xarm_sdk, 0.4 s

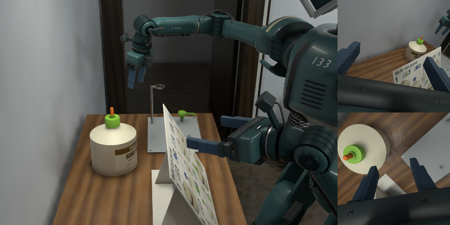R 477 -471 286, 15 -13 -98, -67 -74 0, 55. L 440 195 437, 59 -78 -19, -80 -60 -2, 110. Base. Camera 694 851 821, -22 -87 -44, -97 24 1
right.set_servo_cartesian([477.3, -471.1, 285.6, -179.8, -11.4, -42.0])
right.set_gripper_position(421)
left.set_servo_cartesian([440.2, 195.0, 436.8, -174.5, -79.0, -58.3])
left.set_gripper_position(850)
base.move(0.0, 0.0, 0.0)

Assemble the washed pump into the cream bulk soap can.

right.set_servo_cartesian([397.0, -521.0, 252.9, -179.9, -16.9, -39.2])
left.set_servo_cartesian([440.2, 195.0, 436.8, -174.4, -79.0, -58.4])
